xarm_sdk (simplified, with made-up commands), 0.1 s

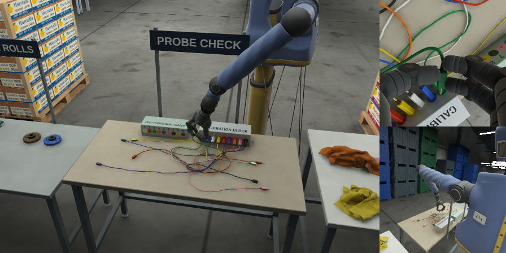R -345 -839 132, -35 19 -92, -86 33 39, 4, tips 0 -15 159, 15 9 161, -15 14 160. Base. Camera 159 -2228 1123, -30 79 -54, 93 36 0
arm.set_servo_cartesian([-345.1, -839.2, 132.1, 156.8, 2.9, -112.4])
arm.set_gripper_position(20)
arm.move_thumb(0.0, -15.0, 158.6)
arm.move_index(15.2, 8.6, 161.3)
arm.move_middle(-15.2, 13.6, 159.9)
base.move(0.0, 0.0, 0.0)

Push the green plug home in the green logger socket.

arm.set_servo_cartesian([-397.0, -847.6, 126.7, 154.3, 2.8, -106.1])
arm.set_gripper_position(0)
arm.move_thumb(0.0, 3.9, 145.2)
arm.move_index(15.2, -9.4, 149.1)
arm.move_middle(-15.2, -2.9, 150.1)
